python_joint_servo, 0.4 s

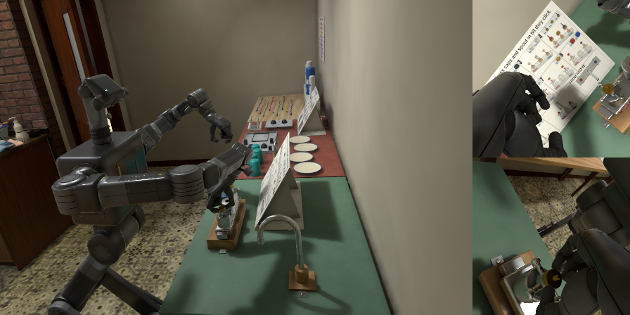R joints 92 -7 -95 65 117 -113 -137, 376 51 130, -1 1 -100, -85 -53 0, 13, tips 17 27 106, 17 67 108, 7 44 74, -10 40 66, -21 39 60. L joints 123 92 -90 129 -83 79 -160, 339 339 292, 0 0 -100, -94 34 0, 19, tips 17 -23 107, 17 -71 108, 7 -43 74, -10 -40 66, -21 -39 60. Torso joints 296. Base. Camera 664 -969 747, -19 91 -36, 98 16 -11
right.servo_j([1.600, -0.117, -1.659, 1.136, 2.042, -1.971, -2.385])
right.gripper.move(0.013)
right.move_thumb(0.017, 0.027, 0.106)
right.move_index(0.017, 0.067, 0.108)
right.move_middle(0.007, 0.044, 0.074)
right.move_ring(-0.010, 0.040, 0.066)
right.move_little(-0.021, 0.039, 0.060)
left.servo_j([2.150, 1.613, -1.577, 2.255, -1.454, 1.381, -2.800])
left.gripper.move(0.019)
left.move_thumb(0.017, -0.023, 0.107)
left.move_index(0.017, -0.071, 0.108)
left.move_middle(0.007, -0.043, 0.074)
left.move_ring(-0.010, -0.040, 0.066)
left.move_little(-0.021, -0.039, 0.060)
torso.move(0.296)
base.move(0.000, 0.000, 0.000)

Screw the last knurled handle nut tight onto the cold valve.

right.servo_j([1.611, -0.147, -1.674, 1.142, 1.985, -2.015, -2.503])
right.gripper.move(0.012)
right.move_thumb(0.017, 0.026, 0.106)
right.move_index(0.018, 0.060, 0.108)
right.move_little(-0.021, 0.039, 0.059)
left.servo_j([2.151, 1.612, -1.576, 2.255, -1.453, 1.382, -2.799])
left.move_ring(-0.010, -0.041, 0.066)
